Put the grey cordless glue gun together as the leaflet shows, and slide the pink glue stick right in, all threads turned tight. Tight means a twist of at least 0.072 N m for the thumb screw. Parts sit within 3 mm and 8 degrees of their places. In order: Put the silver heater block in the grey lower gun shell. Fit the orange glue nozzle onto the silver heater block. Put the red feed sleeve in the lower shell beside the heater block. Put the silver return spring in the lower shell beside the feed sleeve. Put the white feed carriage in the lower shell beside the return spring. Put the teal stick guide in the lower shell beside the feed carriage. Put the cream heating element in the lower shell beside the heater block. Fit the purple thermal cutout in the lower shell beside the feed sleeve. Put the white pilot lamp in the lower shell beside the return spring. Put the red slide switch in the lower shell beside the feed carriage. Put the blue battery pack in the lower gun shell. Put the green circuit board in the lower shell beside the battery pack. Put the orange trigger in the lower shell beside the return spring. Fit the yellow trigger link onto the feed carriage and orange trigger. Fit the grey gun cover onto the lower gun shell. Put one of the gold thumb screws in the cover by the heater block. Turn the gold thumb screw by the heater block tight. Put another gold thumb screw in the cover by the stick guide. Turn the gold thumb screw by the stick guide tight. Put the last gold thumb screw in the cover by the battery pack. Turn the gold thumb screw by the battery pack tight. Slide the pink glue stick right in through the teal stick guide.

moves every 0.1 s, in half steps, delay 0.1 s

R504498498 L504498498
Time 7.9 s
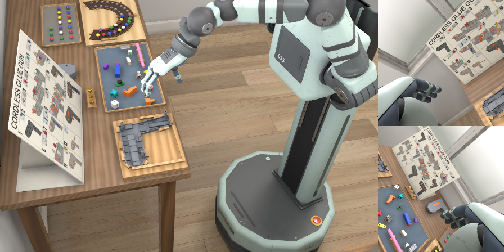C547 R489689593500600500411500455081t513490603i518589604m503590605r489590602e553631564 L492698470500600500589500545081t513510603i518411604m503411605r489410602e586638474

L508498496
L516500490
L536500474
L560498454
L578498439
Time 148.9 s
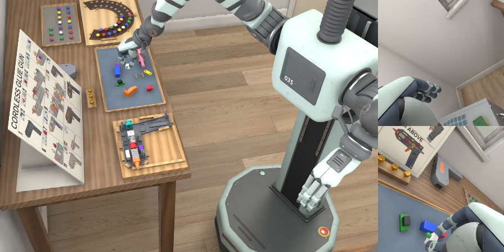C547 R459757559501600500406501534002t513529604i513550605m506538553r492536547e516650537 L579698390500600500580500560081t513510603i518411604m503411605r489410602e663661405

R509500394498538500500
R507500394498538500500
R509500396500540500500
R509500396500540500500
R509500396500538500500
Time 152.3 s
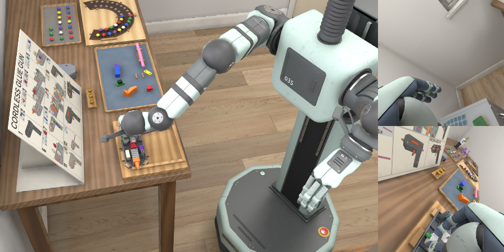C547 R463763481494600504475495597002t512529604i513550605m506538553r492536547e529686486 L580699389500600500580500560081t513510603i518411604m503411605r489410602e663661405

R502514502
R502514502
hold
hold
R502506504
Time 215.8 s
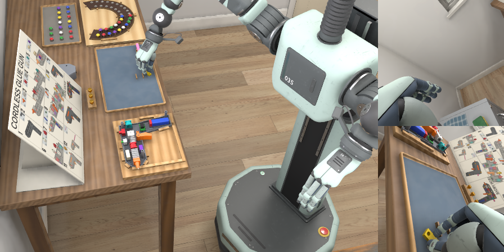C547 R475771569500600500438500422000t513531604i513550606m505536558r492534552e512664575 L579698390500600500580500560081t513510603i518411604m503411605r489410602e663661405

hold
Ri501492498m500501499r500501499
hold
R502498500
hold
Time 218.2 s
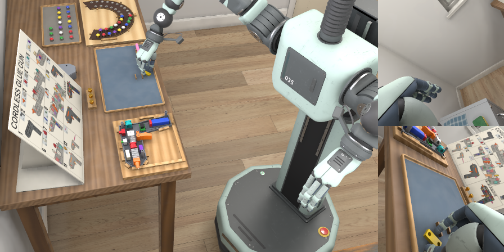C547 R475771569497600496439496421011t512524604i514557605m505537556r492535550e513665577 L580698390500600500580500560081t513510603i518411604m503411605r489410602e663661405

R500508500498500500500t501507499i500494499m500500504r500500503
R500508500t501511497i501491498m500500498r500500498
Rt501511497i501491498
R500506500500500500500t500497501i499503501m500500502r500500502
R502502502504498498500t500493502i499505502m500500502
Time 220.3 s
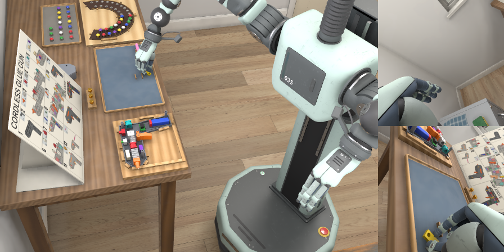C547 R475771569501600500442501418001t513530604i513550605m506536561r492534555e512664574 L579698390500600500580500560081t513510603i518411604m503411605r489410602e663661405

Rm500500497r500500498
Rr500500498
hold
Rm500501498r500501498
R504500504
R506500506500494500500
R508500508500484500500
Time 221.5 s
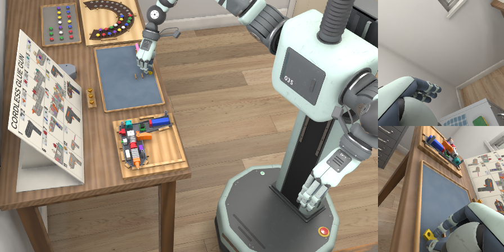C547 R476771570501600501463501407001t513530604i513550605m506538556r492535550e511667576 L579698390500600500580500560081t513510603i518411604m503411605r489410602e663661405

R502500500500462500500
R502500502500462500500
R502500500500464500500
R500500500500468500500
R502500500500476500500
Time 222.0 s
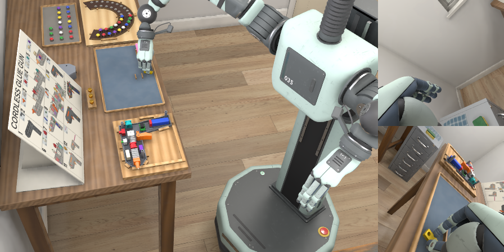C547 R476771570500600501496501400001t513530604i513550605m506538556r492535550e509672576 L579698390500600500580500560081t513510603i518411604m503411605r489410602e663661405

R502502500500488500500t500503499i501497499
R502500500500496500500t501500500i500500501
Rt500499500i500501500
hold
Rt500499500i500501499
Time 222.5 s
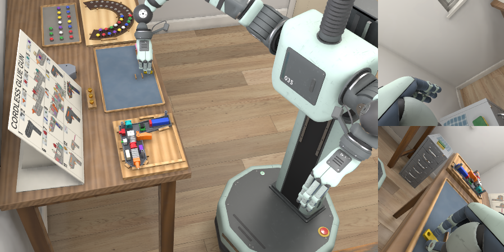C547 R476770570500600501508501400002t514529605i513551606m506537556r492535550e508674576 L579698390500600500580500560081t513510603i518411604m503411605r489410602e663661405

Rt500499500i500502500
R502500500t500495500i500506500
Rt499493500i499507500m500499503r500499503
Ri499508500r500499504
Rm500499503r500499504
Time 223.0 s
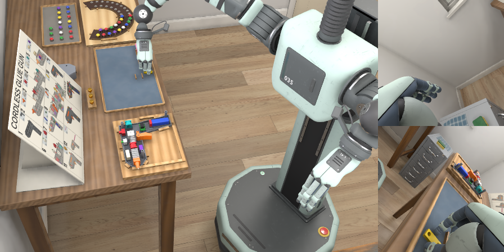C547 R476771570501600501508501400009t513525604i513555605m506537556r492535550e508674576 L579698390500600500580500560081t513510603i518411604m503411605r489410602e663661405

R502494500t500499500i499504501m500499503r500500503
R502484500m499500504r500500502
R502466500t500502500i501500500
R502446500t500506499i501494499m500501500r500500499
R502442500t499500500i500497500m500501501r500499500
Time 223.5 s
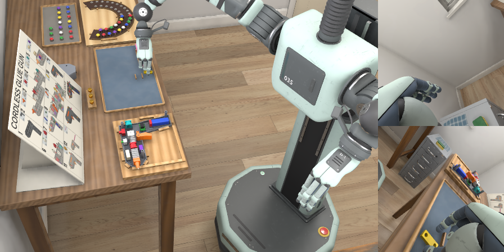C547 R476768570501600501507501400014t513522605i512561606m505536562r492534555e509672575 L579698390500600500580500560081t513510603i518411604m503411605r489410602e663661405

R504456500t500501500r500500501
R504474500t500497500i500499500m500500501r500500501
Rt500498500
hold
hold
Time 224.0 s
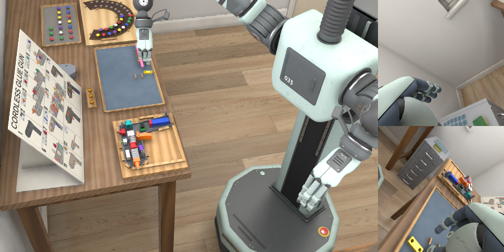C547 R476758570500600501507501400011t513523604i513557605m505537562r492534556e511665574 L579698390500600500580500560081t513510603i518411604m503411605r489410602e663661405

R502498500
hold
hold
R502498498
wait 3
Rt500499500i499501500
Rt500492502i499506501
Rt500481502i499518502
Rt500476500i499523500
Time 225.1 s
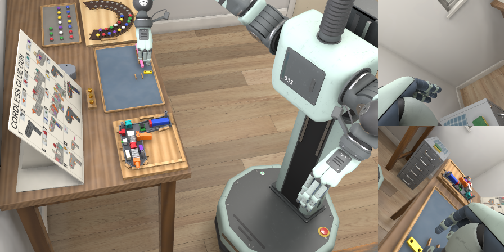C547 R476758570500600501507501400015t512520605i512559606m505537562r492534556e511665574 L579698390500600500580500560081t513510603i518411604m503411605r489410602e663661405

Rt500477497i500520498
Rt500484497i501514497
hold
Ri501505499
hold
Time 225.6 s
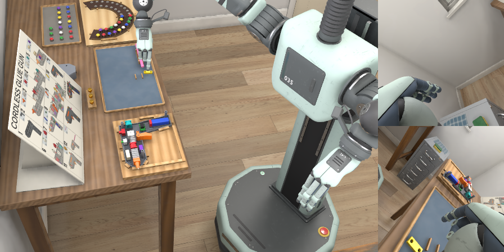C547 R476758570500600501507501400058t512491604i512587604m505537562r492534556e511665574 L579698390500600500580500560081t513510603i518411604m503411605r489410602e663661405

hold
R502494500t500505501i500499500
R502492502t501506501i500495501
R496492506500504500500t501508499i500492501
R490496510500506500500t500509494i500491496
R490510510500506500500t500510489i500490491
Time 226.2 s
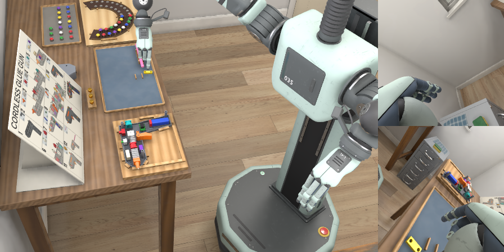C547 R475757570500600501506501400051t513496604i513584605m505537562r492534556e512665575 L579698390500600500580500560081t513510603i518411604m503411605r489410602e663661405

R494526506500504502500t500510488i500491488
R500528504t500510491i500491490
R500518500t500511496i500491495
R502508500t501510498i501490498
Rt501510500i501490500
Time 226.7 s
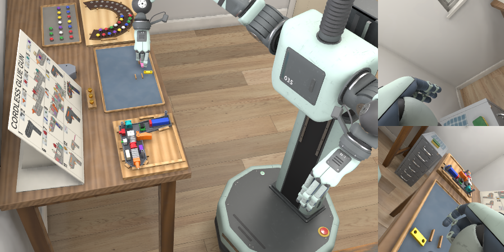C547 R473762572500600501503501400026t513513591i513567592m505537562r492534556e510669576 L579698390500600500580500560081t513510603i518411604m503411605r489410602e663661405

Rt500500499i500499500r500500499
Rt500500499i500499499m500500497r500500498
Rt500496500i501497500m499500500r499500500
R504502498t500501500m500500501r500500501
R506506494t500504501i500497501
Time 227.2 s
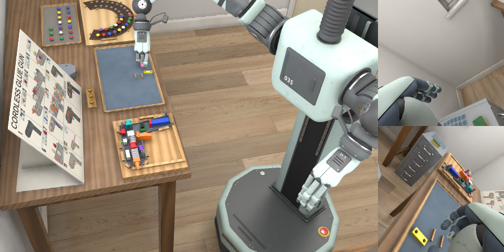C547 R474763572500600501503501400017t514518590i514559591m505537561r492534554e510669576 L579698390500600500580500560081t513510603i518411604m503411605r489410602e663661405

R508518490500498500500
R510534490t500500499i500499500
R508546492t501502499i501496499m500500498r500500498
R504546498t501501500i500500499m500500499r499500500
R502536500t500501500i500499499r500500499
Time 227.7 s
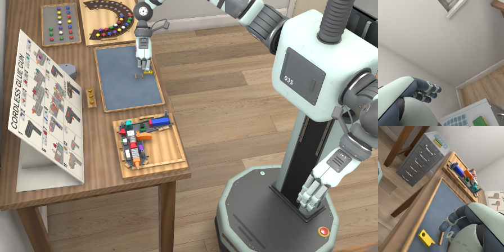C547 R475769570500600501504501400013t514521590i515556592m505537562r492534555e508673575 L579698390500600500580500560081t513510603i518411604m503411605r489410602e663661405

R504524500t500501500i500502500m500500501r500500501
R502510500
R502502500500500500500
Rt500500501i499502502
hold
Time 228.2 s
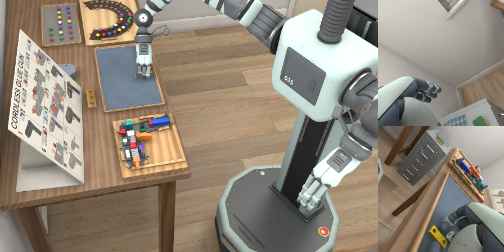C547 R475775570500600501505501400010t514523590i515555590m505537562r492534556e507677576 L579698390500600500580500560081t513510603i518411604m503411605r489410602e663661405

Rt500503501i500498502
Rt500505500i500496501
hold
Ri500496501
Ri500496501
Rt500501500i500496501
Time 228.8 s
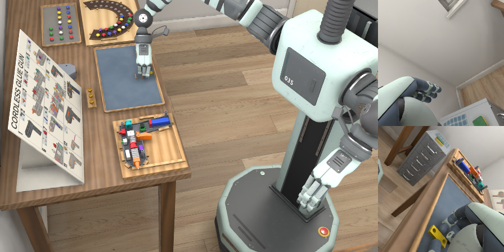C547 R475774569500600500505500400004t514527590i515551591m505537562r492534556e507677576 L579699389500600500580500560081t513510603i518411604m503411605r489410602e663661405

Rt500498500i500500501
R502504504500500500500t500501499i500499499m500500499r500500499
Rt501503498i501497498m500500497r500500497
hold
Rt501504499m500500497
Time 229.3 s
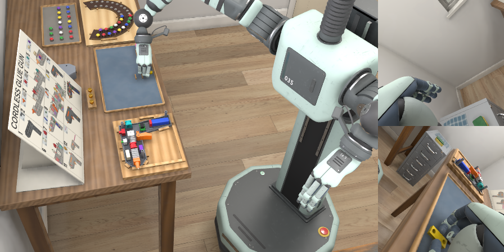C547 R475775569500600500505500400003t514527590i515549590m505537561r492534554e507677576 L579698390500600500580500560081t513510603i518411604m503411605r489410602e663661405

Ri500497500m500500497r500500498
Rr500500498
Ri500496500m500500497r500500498
Rr500500498
R502498504t500504499m500500498r500500498
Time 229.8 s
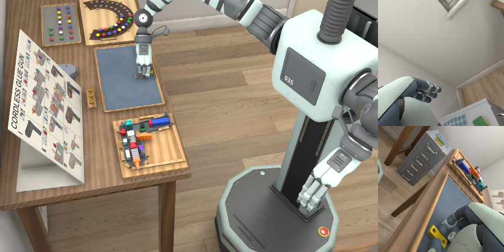C547 R475775569500600500505500400002t515528590i515549591m505537557r492534551e507677576 L579698390500600500580500560081t513510603i518411604m503411605r489410602e663661405

R502490504m500500498r500501498
R502470502
R502444500t500505498i501495498m500501498r500501498
R502434492500498500500
R504438482
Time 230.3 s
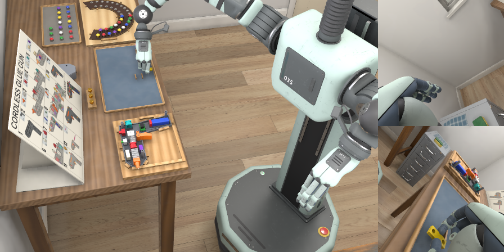C547 R475769570500600500505500400002t514528590i515549592m505537554r492535548e508672575 L579698390500600500580500560081t513510603i518411604m503411605r489410602e663661405

R500458458500496500500
R497478426500494500500e500470458
R495494404500494500500e492478446
R495498394500494500500e490484440
R495498390500492500500
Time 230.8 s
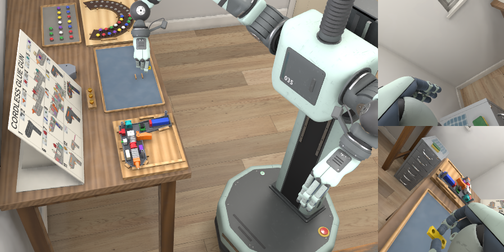C547 R474760556500600500508500400002t514528590i515549592m505538553r492535547e509664566 L579698390500600500580500560081t513510603i518411604m503411605r489410602e663661405

R495498390500492500500
R497498392498492500500
R497498392498494500500
R495498390500494500500
R493498390500494502500
